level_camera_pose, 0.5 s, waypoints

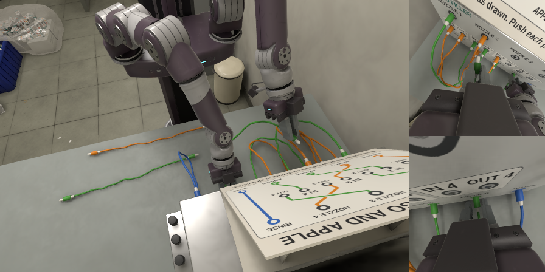R 55 711 181, 15 82 -55, -97 0 -26, 25. L 224 529 303, 35 82 -45, -79 1 -61, 14. Base. Camera 1625, -3 87 49, 100 4 0
R514678295515582445403500474025 L556632326535582455421501439014 B500500500

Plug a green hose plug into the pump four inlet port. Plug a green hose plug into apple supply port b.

R495644316498582443400500504025 L553633325535582454419502441000
